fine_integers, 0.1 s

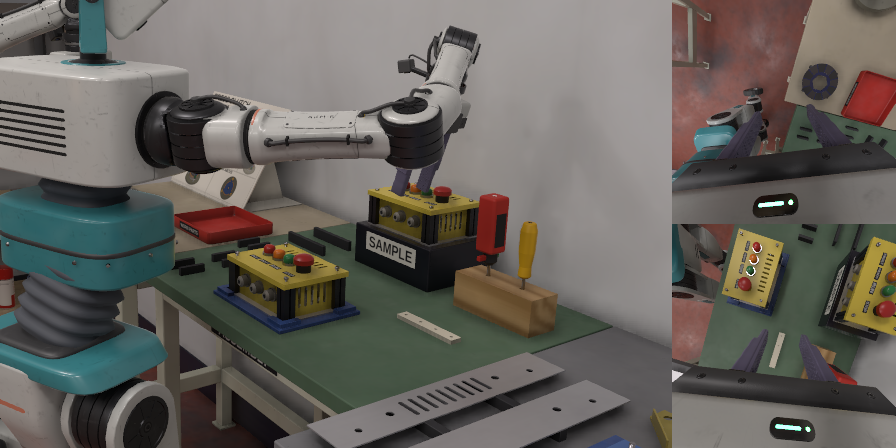R 436 -399 250, 2 28 -96, 97 -22 -4, 59. L 316 300 279, 0 0 -100, 100 4 0, 84. Base. Camera -908 -1059 598, 82 50 -27, 53 -85 3
43571,-39852,24962,-22841,-18178,-2864,5891,31563,29966,27860,-21810,-22600,-44,8364,0,0,0

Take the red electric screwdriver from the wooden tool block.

47215,-43281,25136,-23921,-18060,-2091,5891,31566,29968,27865,-21808,-22596,-26,8364,0,-3,-1
